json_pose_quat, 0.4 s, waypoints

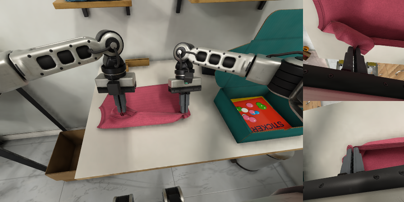R 395 -178 838, -55 1 -83, -1 100 2, 3. L 398 54 885, -30 1 -95, -14 -99 4, 4. Base. Head -8 50. Camera 116 -11 1246, 64 -9 -77, -14 -99 0
{"right": {"position": [0.395, -0.178, 0.838], "rotation": [0.289, 0.010, -0.957, -0.010], "gripper": 0.003}, "left": {"position": [0.398, 0.054, 0.885], "rotation": [0.008, 0.986, -0.074, -0.152], "gripper": 0.004}, "base": [0.000, 0.000, 0.000], "head": [-0.139, 0.874]}

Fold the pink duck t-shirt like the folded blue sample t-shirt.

{"right": {"position": [0.404, -0.178, 0.835], "rotation": [0.326, 0.010, -0.945, -0.009], "gripper": 0.001}, "left": {"position": [0.407, 0.054, 0.880], "rotation": [0.012, 0.981, -0.095, -0.169], "gripper": 0.006}}
